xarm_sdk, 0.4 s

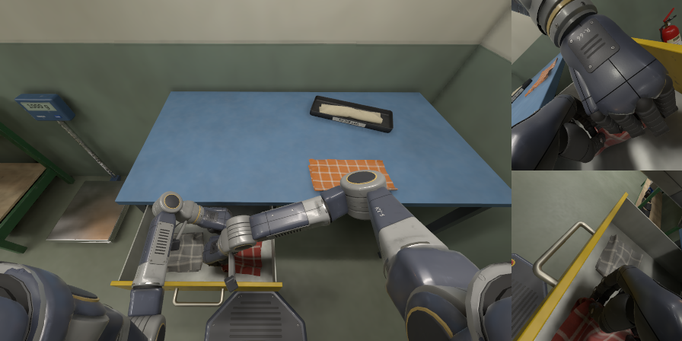R 259 104 781, 0 -21 -98, 1 98 -21, 0, tips 16 44 121, 20 59 125, 4 58 125, -13 54 122, -28 56 109. L 354 102 781, 0 -21 -98, 1 98 -21, 0, tips 17 -43 122, 21 -58 125, 4 -58 124, -13 -53 122, -28 -55 109. Base. Head 0 52. Camera 108 1 1463, 61 0 -79, 0 -100 0
right.set_servo_cartesian([258.7, 104.3, 781.2, -168.2, -0.1, 179.6])
right.set_gripper_position(0)
right.move_thumb(16.3, 44.1, 121.2)
right.move_index(20.5, 58.8, 124.7)
right.move_middle(4.3, 58.0, 124.7)
right.move_ring(-13.0, 54.1, 122.0)
right.move_little(-27.7, 56.1, 109.4)
left.set_servo_cartesian([353.7, 101.8, 781.0, -168.1, -0.2, 179.5])
left.set_gripper_position(0)
left.move_thumb(16.9, -43.0, 121.7)
left.move_index(21.2, -58.3, 125.2)
left.move_middle(4.3, -57.6, 124.5)
left.move_ring(-12.9, -53.3, 122.0)
left.move_little(-27.7, -54.7, 109.0)
base.move(0.0, 0.0, 0.0)
head.move(0.0, 52.0)

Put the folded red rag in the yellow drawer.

right.set_servo_cartesian([258.6, 123.8, 765.6, -166.7, -0.2, 179.6])
right.move_thumb(17.3, 53.6, 117.3)
right.move_index(20.1, 50.0, 121.7)
right.move_middle(4.2, 54.1, 123.0)
right.move_ring(-12.9, 54.6, 121.8)
right.move_little(-27.7, 56.8, 109.4)
left.set_servo_cartesian([353.8, 121.7, 765.5, -166.7, 0.3, 179.5])
left.move_thumb(17.2, -54.2, 117.1)
left.move_index(20.4, -47.4, 121.2)
left.move_middle(3.8, -53.9, 122.6)
left.move_ring(-12.9, -53.8, 122.0)
left.move_little(-27.6, -55.1, 109.0)
base.move(0.0, 0.1, 0.0)
